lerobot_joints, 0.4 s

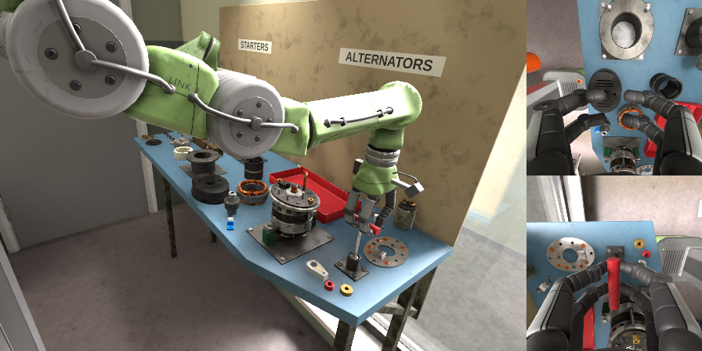R joints 5 8 46 39 143 113 -43, 571 -240 134, 1 1 -100, -100 -1 -1, 10, tips 18 -13 145, 18 13 145, -18 12 145, -18 -14 145. L joints 19 -5 49 66 125 142 -74, 486 336 194, 0 -1 -100, 100 0 0, 22, tips 18 19 131, 18 -19 130, -18 -18 130, -18 18 130. Torso joints 835. Base. Camera 68 -541 500, 54 72 -43, 81 -58 4
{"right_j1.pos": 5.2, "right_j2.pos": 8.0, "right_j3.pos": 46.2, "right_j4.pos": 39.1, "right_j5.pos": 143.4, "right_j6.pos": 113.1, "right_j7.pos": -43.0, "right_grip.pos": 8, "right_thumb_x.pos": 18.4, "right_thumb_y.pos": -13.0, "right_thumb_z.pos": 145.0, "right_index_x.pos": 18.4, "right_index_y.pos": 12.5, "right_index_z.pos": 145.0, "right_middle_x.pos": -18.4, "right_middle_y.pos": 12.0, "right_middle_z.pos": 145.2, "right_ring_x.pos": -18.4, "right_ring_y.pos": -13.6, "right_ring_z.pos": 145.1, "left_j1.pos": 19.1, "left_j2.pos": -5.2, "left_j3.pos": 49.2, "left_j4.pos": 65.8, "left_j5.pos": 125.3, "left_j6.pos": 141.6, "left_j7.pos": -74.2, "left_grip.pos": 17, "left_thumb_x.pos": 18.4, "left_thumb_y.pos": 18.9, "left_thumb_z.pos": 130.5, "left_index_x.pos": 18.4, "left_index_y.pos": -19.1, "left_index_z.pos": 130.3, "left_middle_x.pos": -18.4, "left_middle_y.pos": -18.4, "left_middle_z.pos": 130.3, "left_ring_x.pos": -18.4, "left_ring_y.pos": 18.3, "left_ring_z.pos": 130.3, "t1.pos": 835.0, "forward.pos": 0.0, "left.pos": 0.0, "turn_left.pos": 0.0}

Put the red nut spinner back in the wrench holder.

{"right_j1.pos": 5.3, "right_j2.pos": 8.0, "right_j3.pos": 46.1, "right_j4.pos": 39.1, "right_j5.pos": 143.6, "right_j6.pos": 113.0, "right_j7.pos": -43.0, "right_grip.pos": 4, "right_thumb_x.pos": 18.4, "right_thumb_y.pos": -14.0, "right_thumb_z.pos": 145.0, "right_index_x.pos": 18.4, "right_index_y.pos": 12.6, "right_index_z.pos": 145.0, "right_middle_x.pos": -18.4, "right_middle_y.pos": 12.1, "right_middle_z.pos": 145.3, "right_ring_x.pos": -18.4, "right_ring_y.pos": -13.7, "right_ring_z.pos": 145.2, "left_j1.pos": 15.3, "left_j2.pos": -5.7, "left_j3.pos": 48.2, "left_j4.pos": 67.1, "left_j5.pos": 125.4, "left_j6.pos": 141.4, "left_j7.pos": -70.2, "left_grip.pos": 17, "left_thumb_x.pos": 18.4, "left_thumb_y.pos": 18.9, "left_thumb_z.pos": 130.4, "left_index_x.pos": 18.4, "left_index_y.pos": -19.4, "left_index_z.pos": 130.5, "left_middle_x.pos": -18.4, "left_middle_y.pos": -17.8, "left_middle_z.pos": 130.4, "left_ring_x.pos": -18.4, "left_ring_y.pos": 17.7, "left_ring_z.pos": 130.4, "t1.pos": 834.8, "forward.pos": 0.0, "left.pos": 0.1, "turn_left.pos": 0.0}
